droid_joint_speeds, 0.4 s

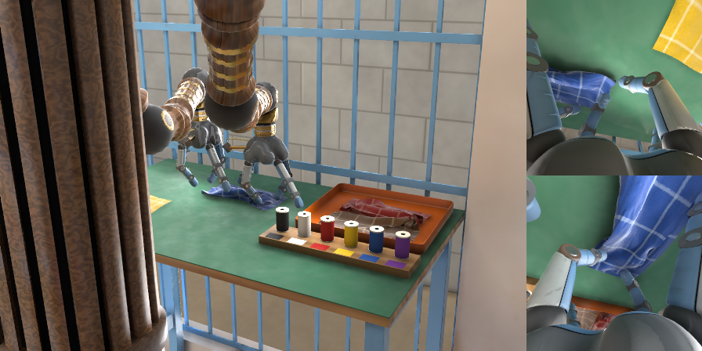R joints -40 40 26 48 -19 -88 46, 713 87 -1, -3 -5 -100, 90 -43 0, 43, tips 0 -32 178, 144 0 159, 0 31 178, -146 0 157. L joints -36 29 60 84 -25 -98 -51, 678 287 29, 0 0 -100, -89 45 0, 31, tips 0 25 179, 146 0 158, 0 -25 179, -146 0 157. Torso joints 515. Base. Camera -651 -724 618, 81 49 -33, 51 -86 -2

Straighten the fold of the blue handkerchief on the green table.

[0.02, 0.02, 0.00, -0.04, -0.01, 0.02, -0.01, 0.72, 0.000, -0.005, 0.002, 0.000, 0.000, 0.000, 0.000, 0.014, 0.001, 0.000, 0.000, 0.000, 0.00, 0.00, 0.00, 0.00, 0.00, 0.00, 0.00, 0.84, 0.000, 0.000, 0.000, 0.000, 0.000, 0.000, 0.000, 0.000, 0.000, 0.000, 0.000, 0.000, 0.000, 0.000, 0.000, 0.000]
